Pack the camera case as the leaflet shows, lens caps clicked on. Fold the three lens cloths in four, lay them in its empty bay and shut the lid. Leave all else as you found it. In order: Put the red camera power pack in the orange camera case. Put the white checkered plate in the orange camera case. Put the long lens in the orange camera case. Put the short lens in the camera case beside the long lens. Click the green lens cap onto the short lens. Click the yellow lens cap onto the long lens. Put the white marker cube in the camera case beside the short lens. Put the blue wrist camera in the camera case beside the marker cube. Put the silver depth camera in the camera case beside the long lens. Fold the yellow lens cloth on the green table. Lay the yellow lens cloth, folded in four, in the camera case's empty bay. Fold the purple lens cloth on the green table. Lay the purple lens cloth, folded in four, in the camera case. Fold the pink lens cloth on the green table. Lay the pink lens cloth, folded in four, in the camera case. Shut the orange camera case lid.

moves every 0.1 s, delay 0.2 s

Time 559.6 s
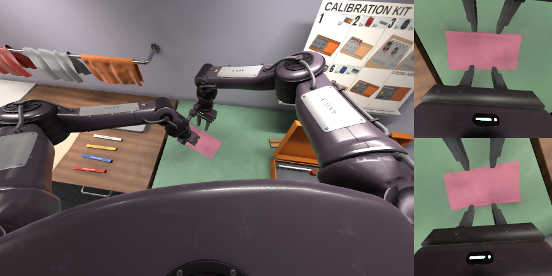C562 R493658350489598483417500555040e552556318 L480658331516596525583500444040e402566293 E494562

hold
hold
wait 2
R501500497
hold
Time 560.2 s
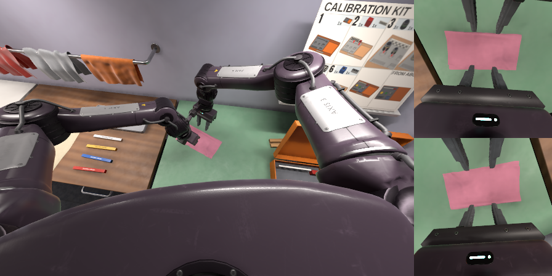C562 R493658350489598483417500556040e552556318 L480658331516596525583501444040e402566293 E494562

hold
R501499499
hold
R501501499501500500497 L500501499500500500497
R501510498501499499500 L501510497501499499500
R502520498500498499500 L502520496502498498500
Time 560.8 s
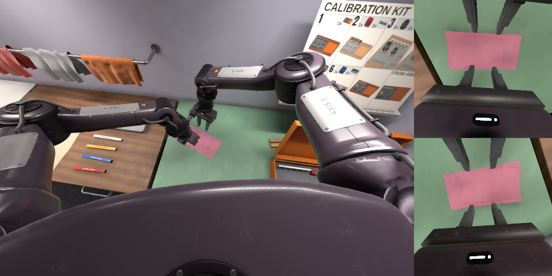C562 R493658350489598483417500556040e552556318 L480658331516596525583501444040e402566293 E494562

R501524498500498500500 L502524496503498498500
R501524498 L502524496504498498500
R501526497501499500500 L501526497
R502525498 L501525498501500499500
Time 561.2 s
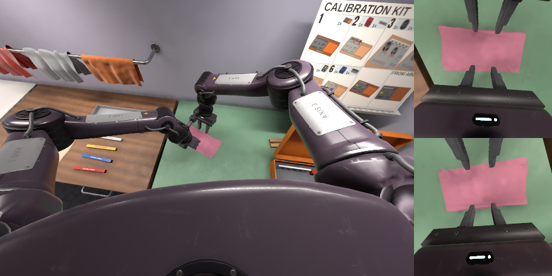C562 R493667350490598483416500554037e549560317 L481666330518594528584500446037e402571291 E494562

R501516499 L501516499
hold
hold
hold
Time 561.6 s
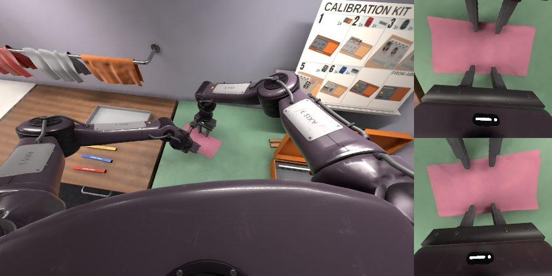C562 R493676350490598484415500553037e545566316 L481675330519594530585500447037e402576289 E494562

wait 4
R501499499
hold
hold
hold
R501502498 L500503498e502498503
R501505497499500501500 L500505498e503500502
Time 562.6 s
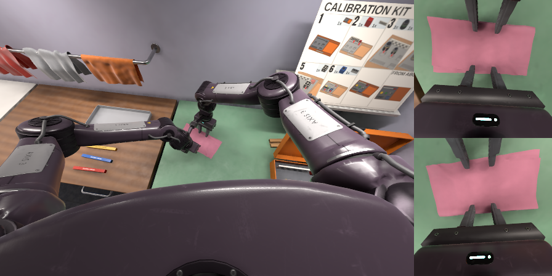C562 R493675350490598484415500553037e545566316 L481675330519594530585500447037e402576289 E494562

L500503499
hold
L500500498
hold
